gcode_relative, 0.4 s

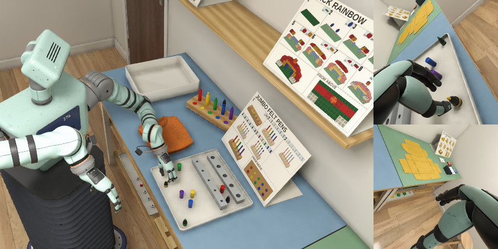R 478 -145 1187, 0 0 -100, 100 0 0, 81, tips 13 -10 103, 18 89 104, 3 90 105. L 396 248 845, 0 0 -100, -99 15 0, 30, tips 13 -18 104, 18 -60 105, 3 -61 105. Base. Camera 1005 -553 2064, -41 62 -67, 81 58 5

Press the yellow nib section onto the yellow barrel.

T2 G91 G1 X-3.6 Y2.1 Z-22.4 A0.0 B0.0 C0.0 S29.9
